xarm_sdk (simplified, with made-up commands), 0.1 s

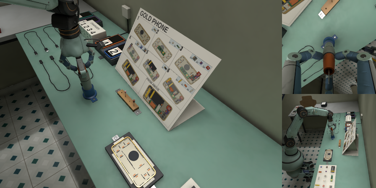R 531 2 134, 0 1 -100, -95 31 0, 34, tips 0 -25 132, 21 12 132, -21 12 132. Base. Camera 123 -350 561, 64 19 -75, 29 -96 1
arm.set_servo_cartesian([530.8, 1.9, 134.3, 179.8, 0.4, -108.0])
arm.set_gripper_position(201)
arm.move_thumb(0.0, -25.2, 132.3)
arm.move_index(21.3, 12.4, 132.3)
arm.move_middle(-21.4, 12.1, 132.4)
base.move(0.0, 0.0, 0.0)

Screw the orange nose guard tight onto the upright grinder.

arm.set_servo_cartesian([530.7, 1.8, 134.3, 179.9, 0.3, -102.3])
arm.set_gripper_position(200)
arm.move_thumb(0.0, -25.1, 132.3)
arm.move_index(21.3, 12.5, 132.2)
arm.move_middle(-21.5, 12.1, 132.4)
base.move(0.1, 0.1, 0.0)
